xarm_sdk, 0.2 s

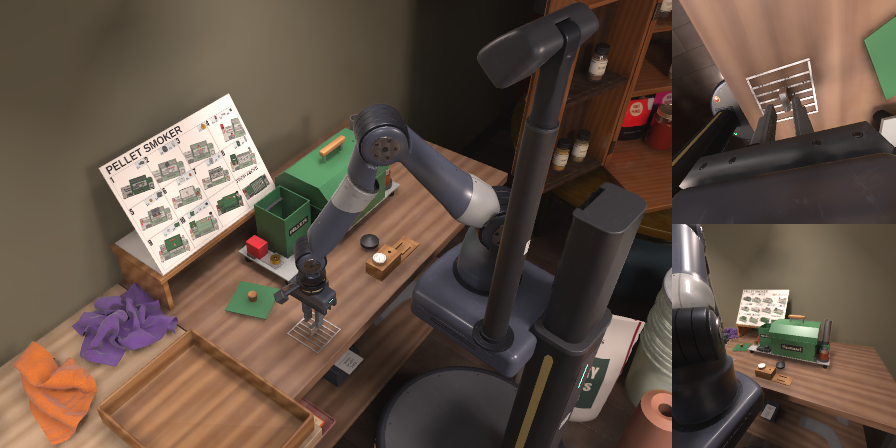R 324 330 53, 0 0 -100, 99 11 0, 25. Base. Camera -446 1014 1278, 53 -53 -66, -71 -70 -1
arm.set_servo_cartesian([324.3, 330.1, 52.9, 179.8, 0.2, 96.5])
arm.set_gripper_position(190)
base.move(0.0, 0.0, 0.0)

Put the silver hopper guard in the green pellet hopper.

arm.set_servo_cartesian([326.0, 330.2, 45.8, 179.8, 0.2, 96.5])
base.move(0.1, 0.0, 0.0)
